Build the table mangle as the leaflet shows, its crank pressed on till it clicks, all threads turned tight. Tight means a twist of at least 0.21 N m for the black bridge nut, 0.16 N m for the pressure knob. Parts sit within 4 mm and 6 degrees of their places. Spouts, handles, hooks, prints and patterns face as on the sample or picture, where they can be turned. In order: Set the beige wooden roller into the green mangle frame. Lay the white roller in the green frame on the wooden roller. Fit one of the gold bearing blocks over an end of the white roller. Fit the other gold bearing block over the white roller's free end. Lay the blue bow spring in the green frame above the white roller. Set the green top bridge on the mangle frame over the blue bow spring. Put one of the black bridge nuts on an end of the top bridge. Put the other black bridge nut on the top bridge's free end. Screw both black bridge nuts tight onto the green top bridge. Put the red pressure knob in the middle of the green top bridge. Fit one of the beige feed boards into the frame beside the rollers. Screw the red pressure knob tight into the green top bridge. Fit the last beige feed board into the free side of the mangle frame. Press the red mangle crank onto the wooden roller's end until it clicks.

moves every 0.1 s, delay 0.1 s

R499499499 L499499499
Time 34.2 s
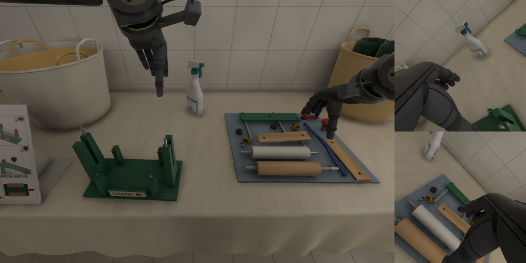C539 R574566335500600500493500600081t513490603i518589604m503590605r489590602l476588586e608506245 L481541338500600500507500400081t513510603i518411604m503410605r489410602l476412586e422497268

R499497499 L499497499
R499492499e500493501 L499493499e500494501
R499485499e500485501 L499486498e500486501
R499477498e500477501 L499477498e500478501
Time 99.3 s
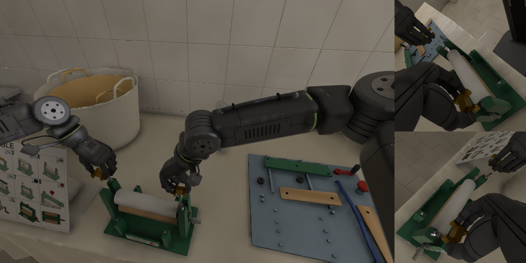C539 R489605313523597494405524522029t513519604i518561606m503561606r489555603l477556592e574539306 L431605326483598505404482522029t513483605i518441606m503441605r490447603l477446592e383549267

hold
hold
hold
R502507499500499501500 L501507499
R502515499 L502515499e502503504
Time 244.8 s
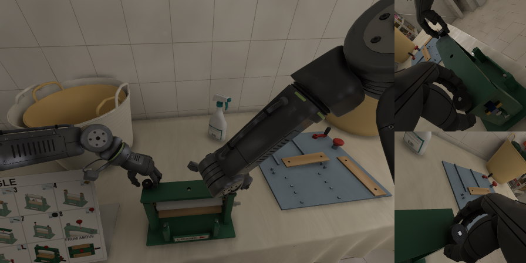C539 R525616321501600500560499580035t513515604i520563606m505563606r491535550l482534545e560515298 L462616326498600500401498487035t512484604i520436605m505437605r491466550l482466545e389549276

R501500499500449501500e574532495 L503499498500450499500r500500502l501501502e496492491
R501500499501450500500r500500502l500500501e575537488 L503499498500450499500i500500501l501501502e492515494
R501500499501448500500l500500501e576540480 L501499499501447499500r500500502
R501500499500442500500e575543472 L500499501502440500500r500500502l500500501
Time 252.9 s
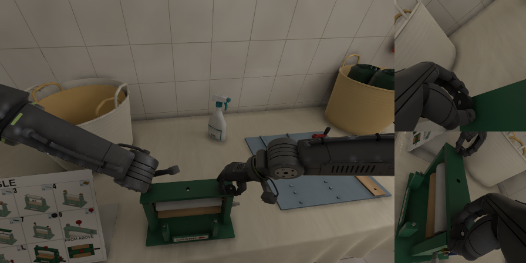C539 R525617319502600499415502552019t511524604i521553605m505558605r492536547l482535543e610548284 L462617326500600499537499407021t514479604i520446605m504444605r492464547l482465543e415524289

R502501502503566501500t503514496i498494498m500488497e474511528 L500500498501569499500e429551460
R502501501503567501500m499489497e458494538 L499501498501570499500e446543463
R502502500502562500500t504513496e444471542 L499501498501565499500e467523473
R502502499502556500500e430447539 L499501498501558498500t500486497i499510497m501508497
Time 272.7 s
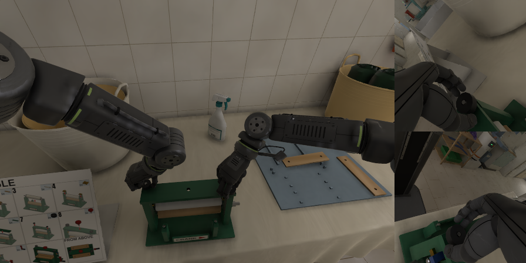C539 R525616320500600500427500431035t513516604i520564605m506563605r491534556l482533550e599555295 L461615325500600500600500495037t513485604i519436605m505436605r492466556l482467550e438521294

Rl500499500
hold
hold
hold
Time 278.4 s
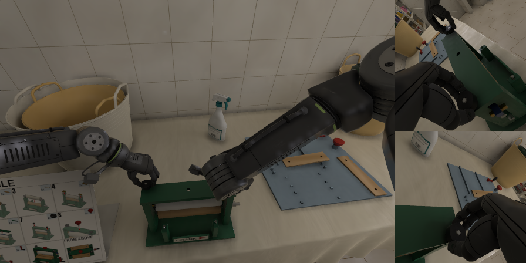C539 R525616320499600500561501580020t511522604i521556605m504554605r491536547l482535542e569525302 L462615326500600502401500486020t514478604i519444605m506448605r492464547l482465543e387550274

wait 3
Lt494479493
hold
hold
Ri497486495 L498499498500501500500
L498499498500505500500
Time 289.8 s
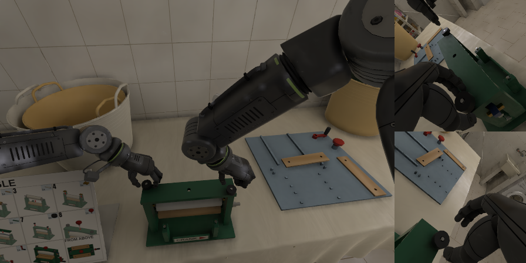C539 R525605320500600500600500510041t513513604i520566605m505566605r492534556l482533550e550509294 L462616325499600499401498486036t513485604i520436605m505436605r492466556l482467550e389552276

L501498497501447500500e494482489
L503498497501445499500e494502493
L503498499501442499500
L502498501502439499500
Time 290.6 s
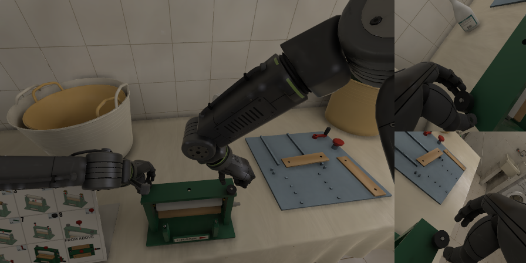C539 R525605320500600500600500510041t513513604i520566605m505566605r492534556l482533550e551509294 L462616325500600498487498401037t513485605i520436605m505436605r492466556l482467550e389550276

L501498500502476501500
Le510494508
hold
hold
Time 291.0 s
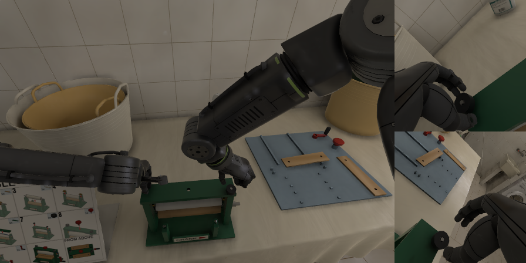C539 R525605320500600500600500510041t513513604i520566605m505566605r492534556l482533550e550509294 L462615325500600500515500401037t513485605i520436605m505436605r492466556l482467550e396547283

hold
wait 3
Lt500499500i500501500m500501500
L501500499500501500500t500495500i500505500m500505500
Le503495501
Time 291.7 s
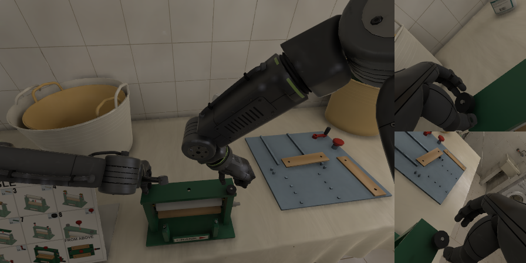C539 R525605320500600500600500510041t513513604i520566605m505566605r492534556l482533550e550509294 L462616325500600500516500401037t513485605i520436605m505436605r492466556l482467550e397547283

L501500499499502500500t500495500i500505500m500505500
Lt500496500i500505500m500505500e504490501
L501499499500502500500t500496500i500505500m500505500
L500499499500502500500t500501500m500501500
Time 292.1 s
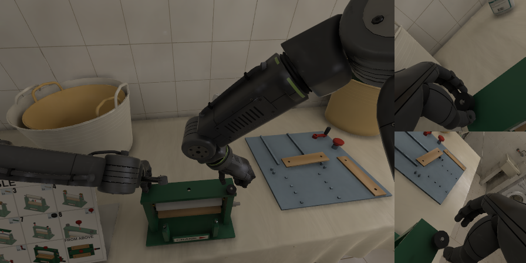C539 R525605320500600500600500510041t513513604i520566605m505566605r492534556l482533550e551509294 L462616325500600500514500401026t513480605i520442606m505442606r492466556l482467550e397545283

L500499499500502500500t500491498i499504499m500505498r500500499
L501499499500503500500t501482494i499508497m499509496r500500497l500500498
L501499498500510500500t502475491i498511496m499512495l501500498
L501499498500519500500
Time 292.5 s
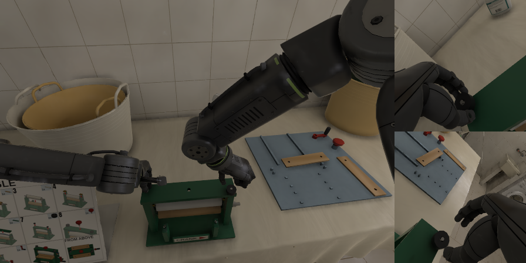C539 R525605320500600500600500510041t513513604i520566605m505566605r492534556l482533550e550509294 L462616325500600499512499401023t513479604i520444605m505443605r492466555l482467549e397544283

L500499499500525500500t502477492i498512497m500512495r500500498l501499498
L500499499500528500500t501481494i499510497m500510496r500500498
L500498499500529500500t498485496i499508498m500508497r500500498l500500498
L501498499500529500500t496483495i499509497r500500498l500500498
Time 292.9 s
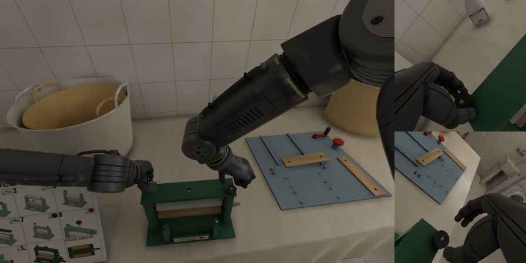C539 R525605320500600500600500510041t513513604i520566605m505566605r492534556l482533550e551509294 L462616325499600499487499401021t516477604i519444605m504444605r492466552l483466547e393544279

L501498499500529499500t495481494i499511497m501509497r500500498
L501499499500528499500t494479493m501510497r500500498l500500498
L500499499501523499500t493479492i499512496m501510496r500500498l500499498
L501499499501517500500t490479492r500499498
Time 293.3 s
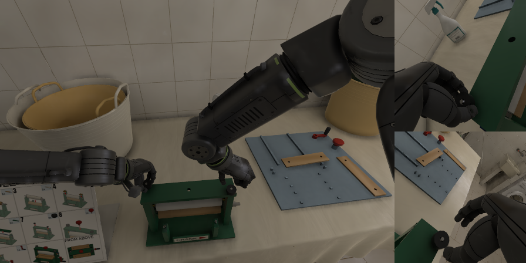C539 R525605320500600500600500510041t513513604i520566605m505566605r492534556l482533550e551509294 L462616325499600499456499410019t520476604i519444605m505445605r492466550l482466544e389544274

L501499498500513500500t488479492e496502496
L501498498500511500500
L501499499500498500500t485479492r500499499l500499500e502499502
hold
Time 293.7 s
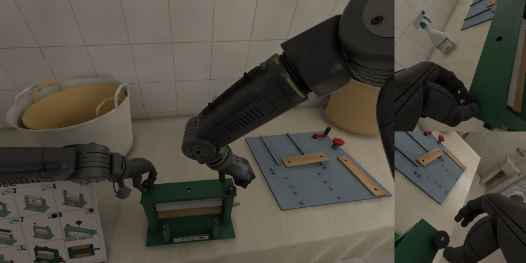C539 R525605320500600500600500510041t513513604i520566605m505566605r492534556l482533550e551509294 L462616325500600500442499419018t522476604i519444605m504446605r492465548l482465543e387544272

hold
hold
L501499499
hold
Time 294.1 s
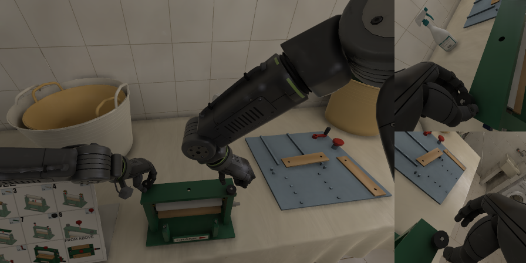C539 R525605320500600500600500510041t513513604i520566605m505566605r492534556l482533550e551509294 L462616325499600500446500416019t521476604i519444605m505446605r492465547l482465543e388543273

hold
hold
hold
Lt485479491i500511497m501508497r499499500
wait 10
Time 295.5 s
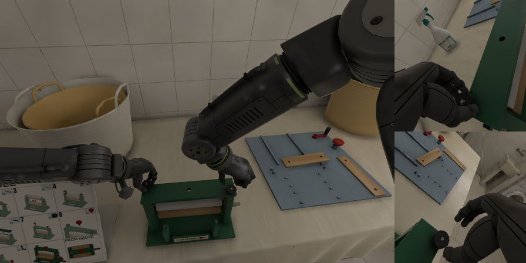C539 R525605320500600500600500510041t513513604i520566605m505566605r492534556l482533550e551509294 L462616325499600500447500415019t521476604i521444605m505446605r491464547l482465543e388543273

hold
hold
hold
hold
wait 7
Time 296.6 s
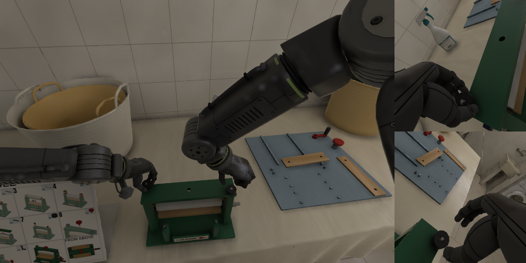C539 R525605320500600500600500510041t513513604i520566605m505566605r492534556l482533550e551509294 L462616325499600500447500415019t521476604i521444605m505446605r491464547l482465543e388543273

hold
hold
hold
hold
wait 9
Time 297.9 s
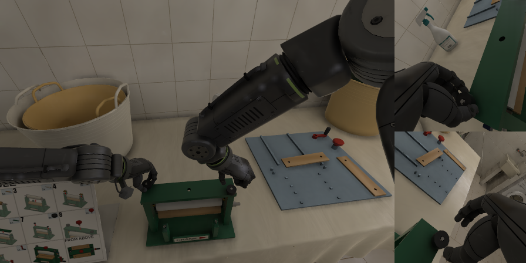C539 R525605320500600500600500510041t513513604i520566605m505566605r492534556l482533550e551509294 L462616325499600500447500415019t521476604i521444605m505446605r491464547l482465543e388543273

hold
hold
hold
hold
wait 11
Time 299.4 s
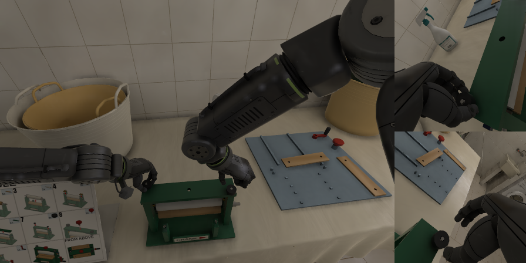C539 R525605320500600500600500510041t513513604i520566605m505566605r492534556l482533550e551509294 L462616325499600500447500415019t521476604i521444605m505446605r491464547l482465543e388543273

hold
hold
hold
hold
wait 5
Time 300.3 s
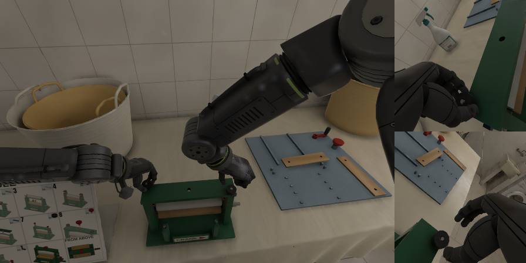C539 R525605320500600500600500510041t513513604i520566605m505566605r492534556l482533550e551509294 L462616325499600500447500415019t521476604i521444605m505446605r491464547l482465543e388543273

hold
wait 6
Lt491482494i499508498m500507498
Lt495493498i500503499m500503499
Lt500501500i500499500m500499500
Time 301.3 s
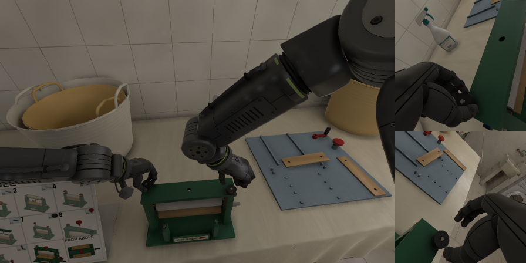C539 R525605320500600500600500510041t513513604i520566605m505566605r492534556l482533550e551509294 L462616325499600500446500416019t522476604i521444605m504446605r491464547l482465543e388543273

Li500499500
Lt499502500i500498500m500498500
Lt498502500i500498500m500498500
Lt497505500i500495500m500494500r500500501l500500501
Lt494509500i499493500m501490500r500502503l500502502
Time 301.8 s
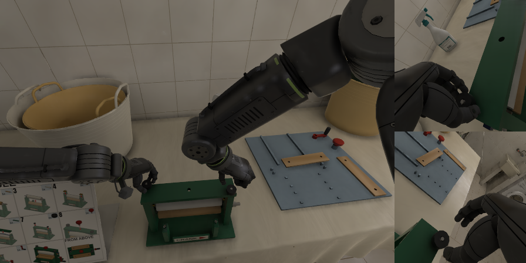C539 R525605320500600500600500510041t513513604i520566605m505566605r492534556l482533550e551509294 L462616325499600500446500416025t522479604i521441605m505443605r491464547l482465543e388543273

Lt493507500m501492500r500501502l501503503
Lr500501505l500501503
L501498499t496501500m500499500l500500503
R501498501500495500500 L501489499l500500503
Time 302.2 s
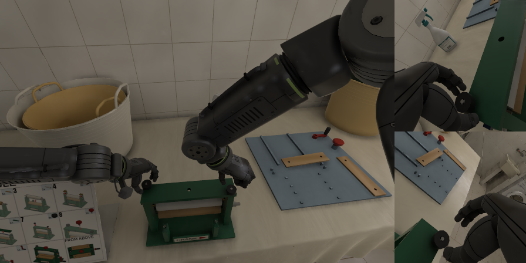C539 R525605320500600500600500510041t513513604i520566605m505566605r492534556l482533550e551509294 L462616325499600500446500416040t515487604i520435605m505434605r491465551l482467546e388543273

R501497503500490500500 L502477499r500500502
R500496506500484500500 L507464504500497500500
R500495508500480500500 L515456510500493499500r500500501l501500501
R500495509500477500500 L522458516499490499500r500500501e519475513
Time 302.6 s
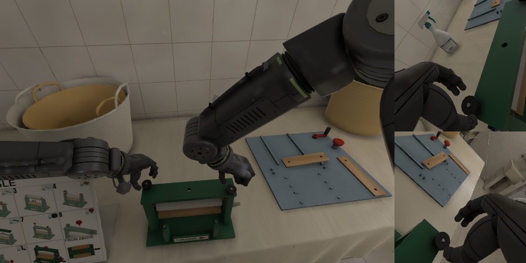C539 R525604321500600500598500519041t513513604i520566605m505566605r492534556l482533550e551509294 L463610325500600500446500416040t513487604i520435605m505434605r491466554l482467549e388540272

R501495510500476500500 L525465518499488498500e524476517
R501495510501476500500 L520477514r500501501e521484515
R501494509501476501500 L512488507500494499500
R500494509500476501500
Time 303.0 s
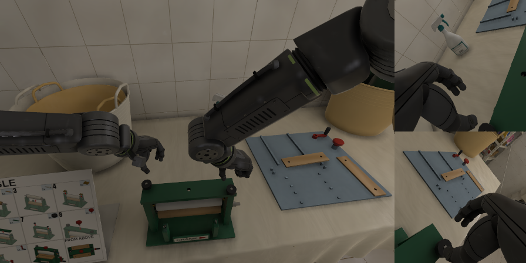C539 R525603324500600500590500544041t513513604i520566605m505566605r492534556l482533550e554507292 L469598331501600499456499410040t513487604i520435605m505434605r491466555l482467550e394532276

R499494508500476500500e518500498
R499494509500476500500e523504501
R500495509501476500500e524505501
R501495510501476500500
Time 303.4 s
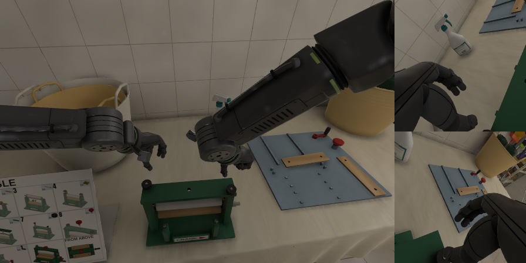C539 R525601328500600499572500569041t513513604i520566605m505566605r492534556l482533550e562507292 L471597332502600499459500409040t513487604i520435605m505434605r491466556l482467550e396532277

R500495510501476500500
R500494509500476500500e525505499
R499494509500476500500e530511501
R500495509500476501500e535516502
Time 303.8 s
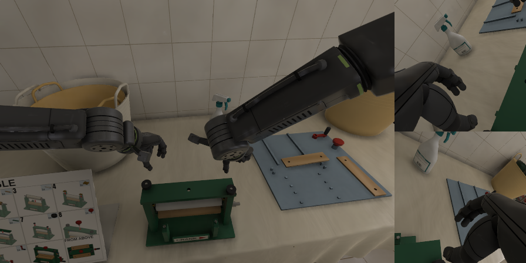C539 R524599331500600500553500585041t513513604i520566605m505566605r492534556l482533550e567507291 L471597332502600499459500409040t513487604i520435605m505434605r491466556l482467550e395532277

R500495509500477501500e536519502
R501496508500479500500e533521502
R500496507501483500500e530520502
R500497504501488500500e520516502
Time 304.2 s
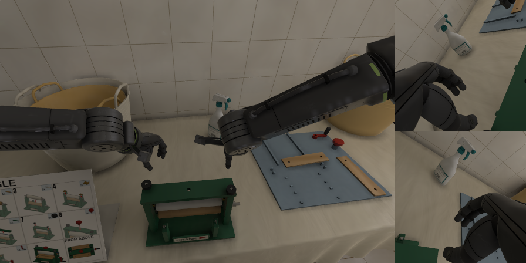C539 R524598334500600499529501596041t513513604i520566605m505566605r492534556l482533550e578513291 L471597332502600499459500409040t513487604i520435605m505434605r491466556l482467550e395532277

hold
hold
hold
hold
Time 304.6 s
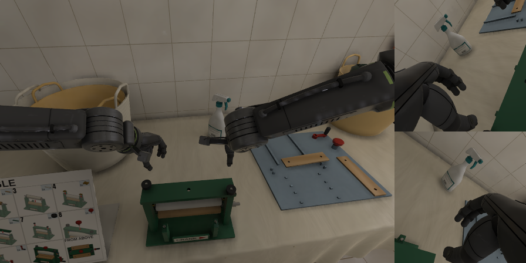C539 R524597336500600500519500598041t513513604i520566605m505566605r492534556l482533550e583517292 L471597332502600499459500409040t513487604i520435605m505434605r491466556l482467550e395532277

hold
B500497500
B501492500
B502485501
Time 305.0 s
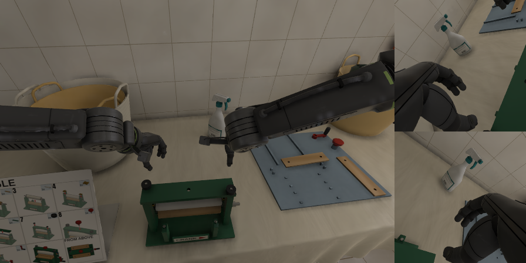C539 R524597336500600500519500598041t513513604i520566605m505566605r492534556l482533550e584517292 L471597332502600499459500409040t513487604i520435605m505434605r491466556l482467550e396532277

B503479501
R504500500 B504473501
B504467501
B505461502
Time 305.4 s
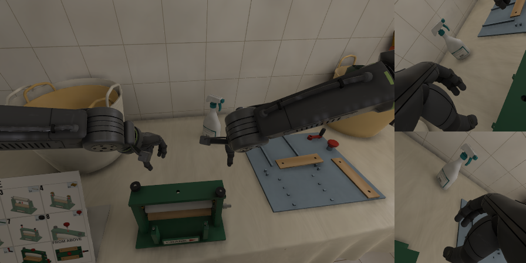C539 R525597336500600500519500598041t513513604i520566605m505566605r492534556l482533550e582517291 L471597332502600499459500409040t513487604i520435605m505434605r491466556l482467550e394532277

B506456502
B506451502
B507446502
B508442503
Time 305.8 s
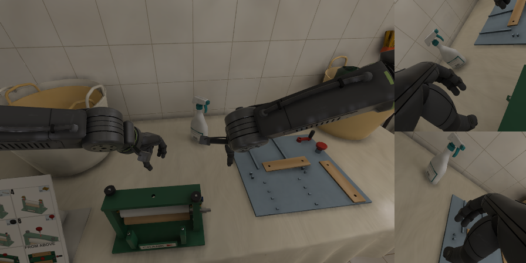C539 R524597336500600500519500598041t513513604i520566605m505566605r492534556l482533550e581517291 L471597332502600499459500409040t513487604i520435605m505434605r491466556l482467550e393532277

B508439503
B508435503
B508432502
B509431503
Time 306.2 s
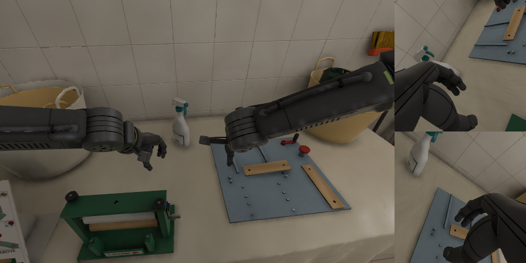C539 R524597336500600500519500598041t513513604i520566605m505566605r492534556l482533550e580517291 L471597332502600499459500409040t513487604i520435605m505434605r491466556l482467550e392532277

B509429503
B510428503
B510428503
B509428503
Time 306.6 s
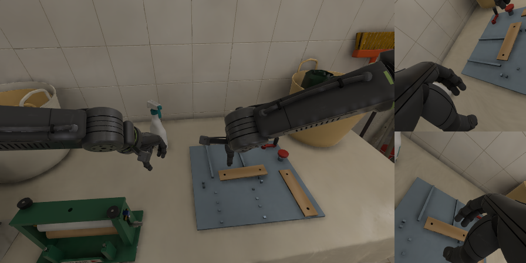C539 R524597336500600500519500598041t513513604i520566605m505566605r492534556l482533550e580517291 L471597332502600499459500409040t513487604i520435605m505434605r491466556l482467550e391532277

B509428503
B509429503
B509432503
B509434503
